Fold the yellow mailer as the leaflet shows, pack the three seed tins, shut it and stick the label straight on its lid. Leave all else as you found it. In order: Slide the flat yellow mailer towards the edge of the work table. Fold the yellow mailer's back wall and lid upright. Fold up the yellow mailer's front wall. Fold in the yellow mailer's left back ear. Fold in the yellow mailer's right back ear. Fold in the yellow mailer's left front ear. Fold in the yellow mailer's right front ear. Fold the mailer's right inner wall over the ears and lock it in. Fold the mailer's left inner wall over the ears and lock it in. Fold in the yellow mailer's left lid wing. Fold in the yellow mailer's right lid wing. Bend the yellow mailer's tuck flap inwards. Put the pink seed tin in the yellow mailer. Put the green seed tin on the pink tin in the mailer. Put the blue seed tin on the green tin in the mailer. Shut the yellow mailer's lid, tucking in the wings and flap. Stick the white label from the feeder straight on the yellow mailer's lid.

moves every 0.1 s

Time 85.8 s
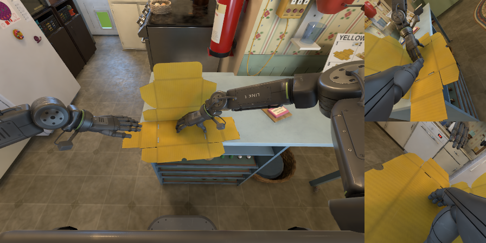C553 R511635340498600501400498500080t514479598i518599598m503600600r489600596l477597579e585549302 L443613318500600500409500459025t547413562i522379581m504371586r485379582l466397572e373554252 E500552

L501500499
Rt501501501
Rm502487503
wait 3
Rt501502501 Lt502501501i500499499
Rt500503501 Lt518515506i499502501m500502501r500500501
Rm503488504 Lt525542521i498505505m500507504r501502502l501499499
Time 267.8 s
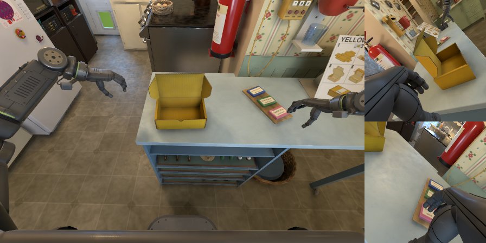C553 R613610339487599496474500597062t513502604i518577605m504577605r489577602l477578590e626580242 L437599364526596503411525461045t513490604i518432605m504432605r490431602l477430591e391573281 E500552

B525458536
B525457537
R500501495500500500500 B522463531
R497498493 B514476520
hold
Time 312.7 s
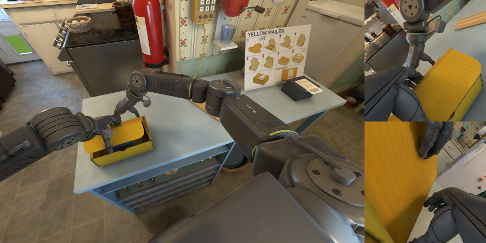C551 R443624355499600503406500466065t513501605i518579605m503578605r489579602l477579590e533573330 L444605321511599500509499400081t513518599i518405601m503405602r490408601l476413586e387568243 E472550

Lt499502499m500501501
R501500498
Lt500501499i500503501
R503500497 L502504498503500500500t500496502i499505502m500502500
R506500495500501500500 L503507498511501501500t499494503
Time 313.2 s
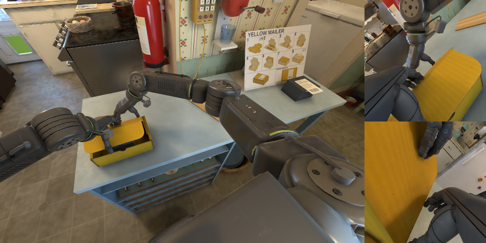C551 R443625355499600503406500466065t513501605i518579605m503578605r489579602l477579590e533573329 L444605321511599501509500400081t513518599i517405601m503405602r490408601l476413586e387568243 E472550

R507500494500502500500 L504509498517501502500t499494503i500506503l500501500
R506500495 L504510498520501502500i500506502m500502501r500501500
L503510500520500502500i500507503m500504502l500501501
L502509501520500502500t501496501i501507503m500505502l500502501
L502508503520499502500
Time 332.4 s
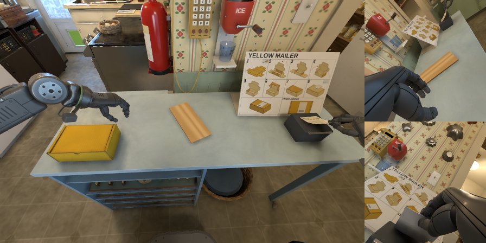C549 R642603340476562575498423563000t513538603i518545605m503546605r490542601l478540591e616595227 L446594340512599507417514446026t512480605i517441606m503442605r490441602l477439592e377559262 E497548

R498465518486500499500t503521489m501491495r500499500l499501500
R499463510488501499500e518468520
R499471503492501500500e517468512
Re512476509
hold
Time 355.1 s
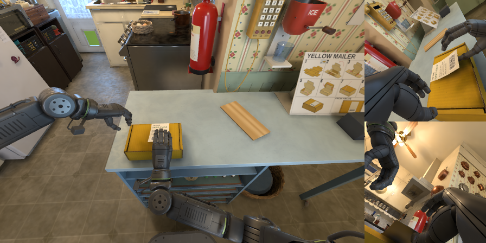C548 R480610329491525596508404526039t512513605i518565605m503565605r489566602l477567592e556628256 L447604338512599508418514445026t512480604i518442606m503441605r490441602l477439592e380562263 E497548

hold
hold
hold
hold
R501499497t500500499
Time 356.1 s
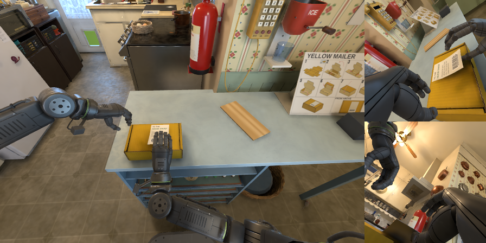C548 R480610327491526596508404526038t513514604i517565605m503565605r489566602l477567592e556629253 L447604338512599508418514445026t512480604i518442606m503441605r490441602l477439592e380562263 E497548

hold
Rt499500500 L502500499
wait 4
R500500499
Rt500499500
hold
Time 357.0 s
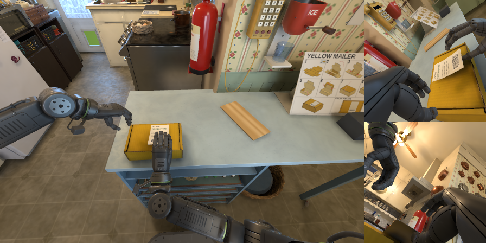C548 R480610327491526596508404526038t512514604i518565605m503565605r489566602l477567592e556629253 L447604338512599508418514445026t512480604i518442606m503441605r490441602l477439592e380562263 E497548

hold
hold
L522503504497506502500t500505500i500495500m500495500r500495500l500495500
L542507509495511504500
R502500499 L561510513493517505500
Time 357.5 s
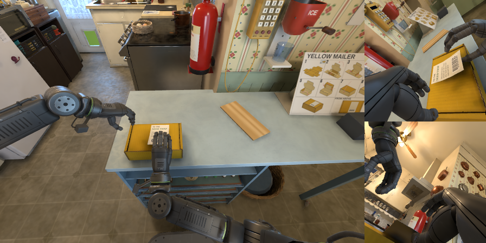C548 R480610327491525596508404526039t512513604i518565605m503565605r489566602l477567592e556629254 L452604340511599505415512448033t512483604i518438606m503438605r490437603l477435592e382563268 E497548

R502501499500499500500 L568512515492518506500e545511564
R502500499 L571512515491519506500e552509563
L568512514492519505500e555509557
L550520509494514504500e544512540
L530528504e528516521
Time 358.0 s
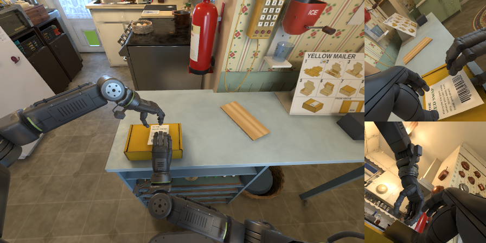C548 R480610326490526596508404526039t512513604i518565605m503565605r489566602l477567592e556628253 L476609345503600492405501469036t512485604i518437606m503436605r490436602l477434592e400567290 E497548

L513530500e513515507
Rt501500501 L505525499
L502518499
L502514499
Rt500501500
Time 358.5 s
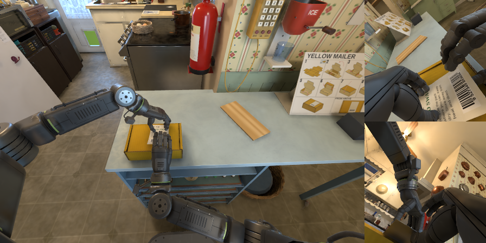C548 R480610327490526596508404526039t513513605i518565605m503565605r489566602l477567592e556629254 L479618346503600492404500472035t512485604i518437606m503438604r490436602l477434592e404570292 E497548

hold
L500508498m500498502
Lm500497502
Rt499501499
Lm500496502
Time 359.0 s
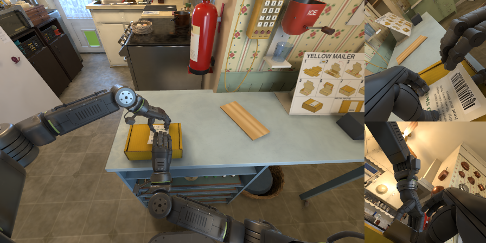C548 R480610327490525596508404526039t513513605i518565605m503565605r489566602l477567592e556629254 L479618346503600492404501472036t512485604i518437606m503438604r490436602l477434592e404571292 E497548

Lr499499500
Lt501500501i500499500m500495503
hold
hold
R501501498 Lm500494503
R502502497 Lr501500500
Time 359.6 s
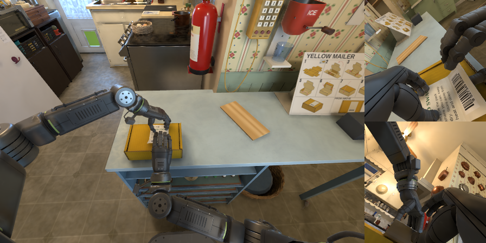C548 R480610327490525596508404526038t513514604i518565605m503565605r489566602l477567592e556629254 L479618346503600492404500472036t513485605i518436606m504438604r489435602l477434592e404571292 E497548

R502502495
R502502495 Lm499493504
R502502494
R502502493 Lm499492504
R502502493 L500508498t501500500
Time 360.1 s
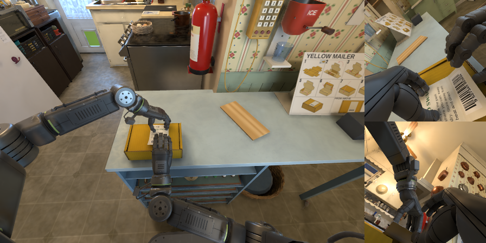C548 R480611325490525596508404526038t513514604i518565605m503565605r489566602l477567592e557629253 L479618346503600493404501472036t513485605i518436606m503438605r490435602l477434592e404571292 E497548

R501502492 Lt501500499
R501502491 Lm499491504
R502502488 Lm499490504
R502502487 Lt499500500
R502502486
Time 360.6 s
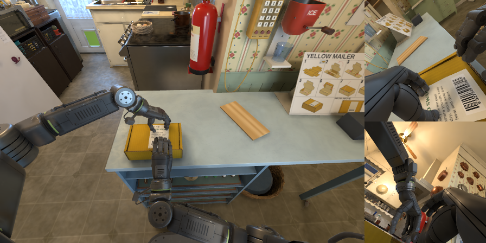C548 R480611321490526596508404526038t513514604i517565605m503565605r489566602l477567592e557629251 L479618346503600493404501472036t513485604i518436606m503438605r490435602l477434592e403571292 E497548

R502501490e494502493 Lm500489504
hold
Lm500488503
R501501499
hold
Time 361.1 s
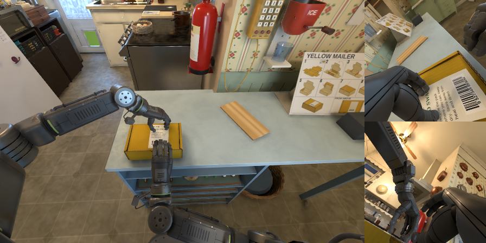C548 R480611319490525596508404526038t513514604i518565605m503565605r489566602l477567592e558630248 L479618346503600493404501472036t512485604i518436606m504437605r490435602l477434592e404571292 E497548

Lm499488504
hold
Lm499487504
hold
R501501501
hold
Lm500486504
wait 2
R518492498497500499500
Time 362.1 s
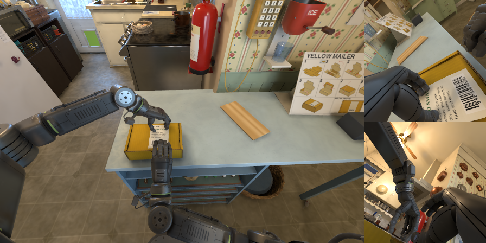C548 R480611319490525596508404526038t513514604i518565605m503565605r489566602l477567592e557630248 L479618346503600493404501472036t512485604i518436606m504437605r490435602l477434592e404571292 E497548

R535483498494500499500 Lm499485504
R550479502491499499500
R557480508490497499500e543494497 L501506498
R559485514489495499500e549490503 L501499499
R560487518489493499500 L501492496
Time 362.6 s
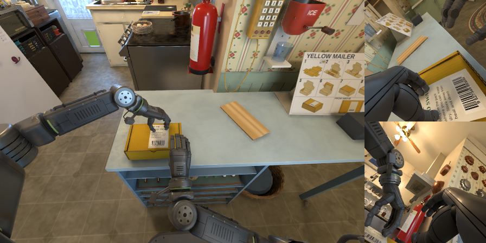C548 R496605320488536592505407537038t513514604i518565605m503565605r489566602l477567592e572628245 L479617346503600493404501472036t512485604i518436606m503436605r490435602l477434592e403570292 E497548

R561488520489492498500 L503490482
R561488520489492498500 L503493469
R560488519489492498500 L503499468m500505499
R557488518489493499500t500497500i500503500m500503500r500503500l500503500 L501507477m501511498
R542491513492494499500t500491500i500508500m500509500r500508500l500509500 L501512489m501512497
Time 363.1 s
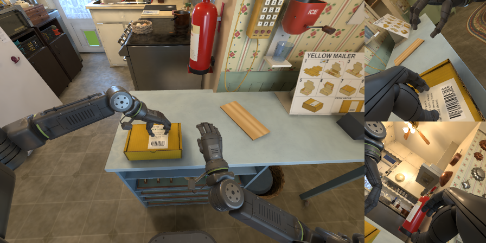C548 R518601328479550584498414551039t513513604i518566605m503566605r489566602l477568592e597617247 L479616338502600492404500472040t512485604i518436606m503429608r490435602l477434592e399569289 E497548

R526495508t500486500i500513500m500514500r500513500l500512498 L501513496
Rt500486500i500513500m500513500r500513500l500510497 L501510498
Rt500491500l500506498
L500506498
Lm500501501
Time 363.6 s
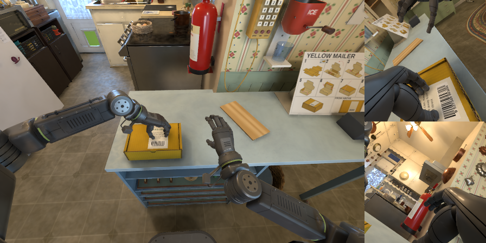C548 R524600330477554581496416555071t512497604i518581605m503581605r489582602l476582589e604611248 L479618337503600492404501472037t512485604i518436606m504435604r490435602l477434592e399571288 E497548

hold
L500504498
L500497498
L500491495m500501502
L501489481
L503491467e486494488
L503499467
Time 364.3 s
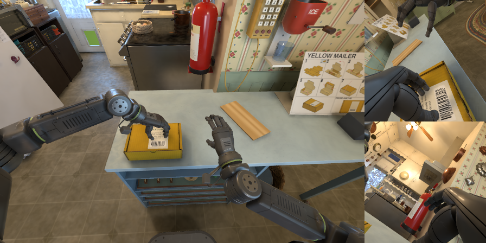C548 R524600329477554581496416555071t512497604i518581605m503581605r489582602l476582589e604611247 L479615333502600492404500472036t512485604i518436606m504436606r490435602l477434592e397569286 E497548

L503507477m500500499
L502512489
L502514496
L501511498
hold
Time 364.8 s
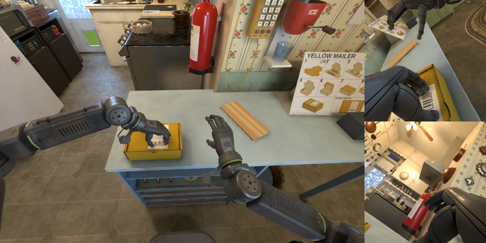C548 R524600330477554581496416555071t512497604i518581605m503581605r489582602l476582589e604611247 L479618328503600492404500472036t512485604i518436606m504437604r490435602l477434592e395570285 E497548

Lm500499501
Lm500498502
hold
L501502498r499501500
L501489498
L497476498t500504500i500497500m500494502r500497500l500497500
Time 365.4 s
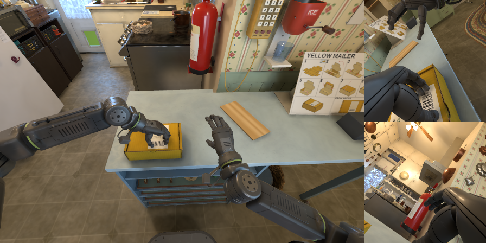C548 R524600330477554581496416555071t512497604i518581605m503581605r489582602l476582589e604611248 L479617328503600492404500472037t512485604i518436606m503436606r489436602l477434592e395570284 E497548

L480470498501498500500t500508500i500493500m500489501r500492500l500493500
L459472497503495498500m500493500
L442479496505492497500m500497499l500496500
L433483495505491497500
L430485495505491497500l500499500
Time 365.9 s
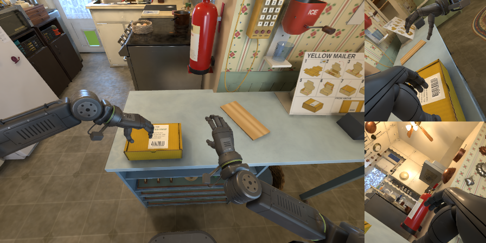C548 R524600330477554581496416555071t512497604i518581605m503581605r489582602l476582589e605611248 L462608328506600497407505464051t512493604i518429606m503428605r489428602l477426592e385565273 E497548

L429486495504491497500
L429485496505491497500
L429485496505491497500
L429485496505491497500
L433486496504491498500
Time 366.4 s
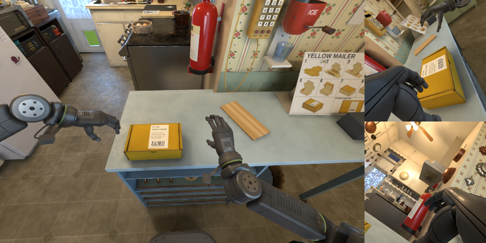C548 R524600330477554581496416555071t512497604i518581605m503581605r489582602l476582589e605611248 L434602327511599504412512454052t512493604i518429606m503428605r489428602l477426592e375560252 E497548

L450490497503493498500
hold
L489498498501498500500
hold
hold
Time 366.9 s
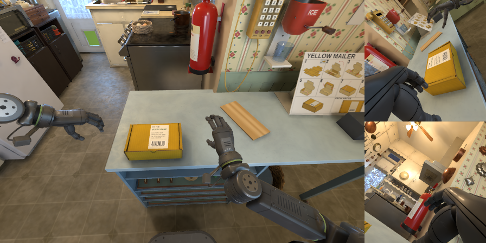C548 R524600330477554581496416555071t512497604i518581605m503581605r489582602l476582589e605611248 L424600327512599507414514450052t512493604i518429606m503428605r489428602l477426592e374556243 E497548

hold
hold
hold
R502501498
hold
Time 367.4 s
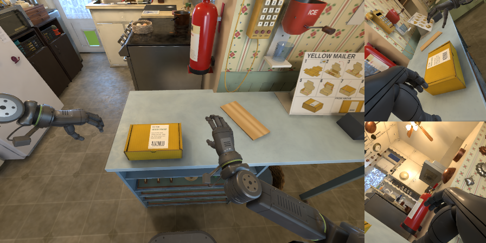C548 R524600330477554581496416555071t512497604i518581605m503581605r489582602l476582589e605611248 L424600327512599507414514450052t512493604i518429606m503428605r489428602l477426592e374556243 E497548

hold
hold
hold
hold
hold
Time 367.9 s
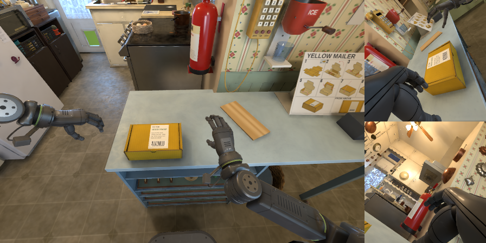C548 R524600330477554581496416555071t512497604i518581605m503581605r489582602l476582589e605611248 L424600327512599507414514450052t512493604i518429606m503428605r489428602l477426592e374556243 E497548

done
